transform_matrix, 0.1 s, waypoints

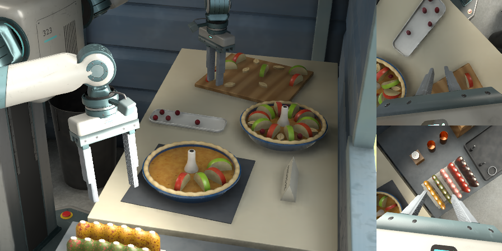R 577 -453 219, 15 -9 -99, -50 -87 0, 80. L 457 358 83, 0 0 -100, -88 48 0, 34. Base. Camera 1140 -1304 958, -37 78 -51, 90 43 1
right matrix: 0.854 -0.499 0.147 0.577 -0.491 -0.867 -0.086 -0.453 0.171 0.001 -0.985 0.219; gripper: 0.080
left matrix: -0.478 -0.878 0.004 0.457 -0.878 0.478 -0.001 0.358 -0.001 -0.004 -1.000 0.083; gripper: 0.034
base: 0.000 0.000 0.000

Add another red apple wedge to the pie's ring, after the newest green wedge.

right matrix: 0.855 -0.498 0.144 0.577 -0.490 -0.867 -0.088 -0.454 0.169 0.004 -0.986 0.219
left matrix: -0.417 -0.909 -0.005 0.412 -0.909 0.417 -0.001 0.456 0.003 0.004 -1.000 0.077
